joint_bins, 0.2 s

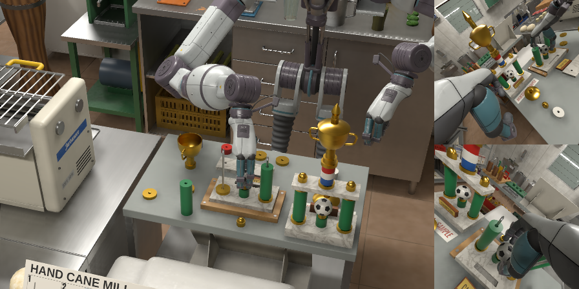R joints 53 29 -43 106 29 -85 35, 719 -79 107, 0 -1 -100, 98 20 0, 57, tips 21 20 153, 33 96 155, 9 97 154. L joints 71 72 -61 127 61 -65 38, 577 269 205, 0 0 -100, -94 33 0, 29, tips 24 -24 133, 24 -92 135, 9 -54 93. Torso joints 552. Base. Camera 2157 236 1273, -78 -22 -58, -27 96 0

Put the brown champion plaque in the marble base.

128 128 128 128 128 128 128 113 128 128 128 128 127 128 127 127 128 128 128 128 128 128 128 128 64 128 128 128 128 128 128 128 128 128 128 128 128 128
